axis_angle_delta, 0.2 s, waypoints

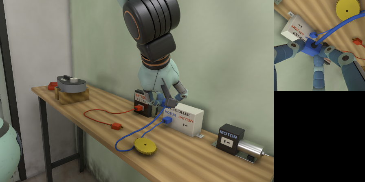R 342 -324 180, 59 23 -78, -36 93 0, 14, tips 0 -35 146, 5 1 147, -5 1 147. Base. Camera -72 -582 335, 74 62 -26, 65 -76 5

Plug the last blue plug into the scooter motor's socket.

position: 4.9 -6.9 -5.1; rotation: -0.05 -0.02 -1.00 12.0; gripper: 3.0; thumb: 0.0 2.4 -0.9; index: -3.0 -1.6 -2.7; middle: 3.1 -1.6 -2.7
base: 0.1 0.0 0.0
